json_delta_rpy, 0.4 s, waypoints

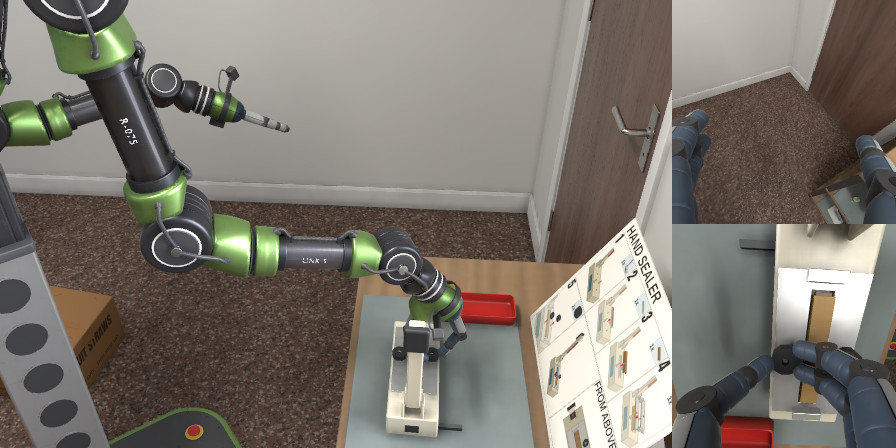R 487 -403 90, 0 -1 -100, -86 51 -1, 16, tips 0 -18 145, 12 16 146, -12 15 146. L 471 206 301, 78 26 -58, 31 -95 0, 126, tips 0 75 145, 12 -74 147, -12 -74 147. Base. Camera -89 -1039 1010, 41 69 -60, 84 -54 -3

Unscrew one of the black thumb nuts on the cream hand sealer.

{"right": {"position": {"x": -1.3, "y": -0.6, "z": 0.2}, "rotation": {"roll": 0.7, "pitch": -0.1, "yaw": -19.0}, "grip": 0.16, "thumb": {"thumb_x": 0.0, "thumb_y": -2.4, "thumb_z": 0.2}, "index": {"index_x": 0.0, "index_y": 2.4, "index_z": 0.3}, "middle": {"middle_x": 0.0, "middle_y": 2.4, "middle_z": 0.2}}, "left": {"position": {"x": -0.6, "y": -0.1, "z": 0.2}, "rotation": {"roll": 0.0, "pitch": -0.1, "yaw": 0.0}, "index": {"index_x": 0.0, "index_y": -0.1, "index_z": 0.0}}, "base": {"forward": 0.1, "left": -0.1, "turn_left": 0.0}}
